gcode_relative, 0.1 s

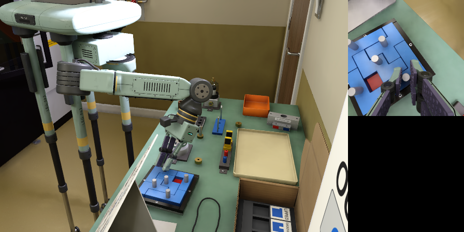R 598 -230 55, -19 -49 -85, -93 36 0, 13. Base. Camera 1022 -822 596, -49 74 -46, 84 54 -1

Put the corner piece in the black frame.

G91 G1 X0.0 Y0.0 Z0.0 A0.0 B0.0 C0.0 S24.0
